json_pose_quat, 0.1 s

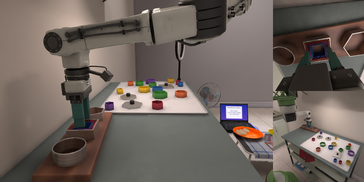R 765 353 71, 0 0 -100, 29 -96 0, 52. Base. Camera 446 818 289, 29 -92 -25, -96 -29 -3
{"arm": {"position": [0.765, 0.353, 0.071], "rotation": [0.000, -0.989, -0.149, 0.001], "gripper": 0.052}, "base": [0.000, 0.000, 0.000]}

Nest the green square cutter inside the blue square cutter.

{"arm": {"position": [0.764, 0.338, 0.094], "rotation": [0.000, -0.989, -0.145, 0.001]}}
